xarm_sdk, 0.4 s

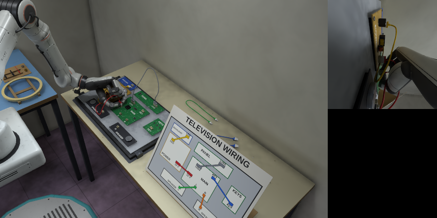R 607 85 46, 12 -84 -52, 98 0 21, 0, tips 19 54 154, 27 77 157, 9 64 89, -15 61 79, -31 59 72. Base. Camera 105 -854 967, 47 58 -67, 78 -63 0
arm.set_servo_cartesian([607.2, 84.9, 45.6, 158.0, 55.6, 71.7])
arm.set_gripper_position(0)
arm.move_thumb(19.1, 54.4, 153.6)
arm.move_index(26.7, 76.9, 157.3)
arm.move_middle(9.4, 63.7, 88.6)
arm.move_ring(-14.7, 60.7, 79.1)
arm.move_little(-31.3, 59.4, 72.0)
base.move(0.0, 0.0, 0.0)

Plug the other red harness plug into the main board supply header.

arm.set_servo_cartesian([606.5, 83.4, 46.6, 158.2, 55.8, 71.7])
arm.move_thumb(27.1, 74.2, 143.8)
arm.move_index(30.2, 56.2, 143.6)
arm.move_middle(9.4, 63.7, 88.5)
arm.move_ring(-14.6, 60.5, 79.1)
arm.move_little(-30.4, 59.0, 72.4)
base.move(0.2, -0.3, 0.0)
